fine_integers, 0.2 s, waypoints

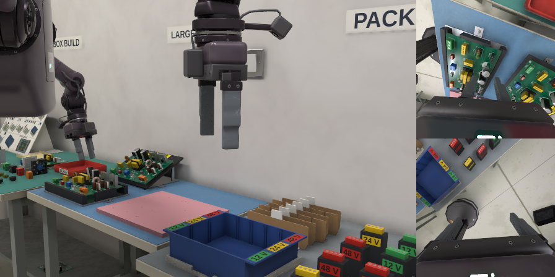R 389 -423 323, 0 0 -100, 0 -100 0, 110. L 184 591 102, 20 -29 -94, 71 71 -6, 39. Base. Camera 230 -999 409, 24 96 -16, 97 -24 0
38888,-42278,32286,31412,2,-15,11000,18350,59144,10182,10689,26197,-2758,3943,0,0,0

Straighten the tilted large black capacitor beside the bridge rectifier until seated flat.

38922,-42363,32252,31420,1,-10,11000,18738,59046,8382,10363,26036,-2896,4027,-5,-6,-3
